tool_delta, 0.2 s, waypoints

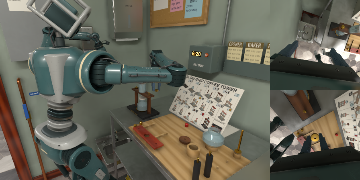R 125 334 960, 0 100 0, 97 0 24, 26. L -237 218 1282, 29 95 8, 50 -8 -86, 110. Base. Camera 566, -1 33 94, 100 2 0

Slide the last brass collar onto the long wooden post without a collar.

R559487499500500500489 L500500500500500500500 B500500500
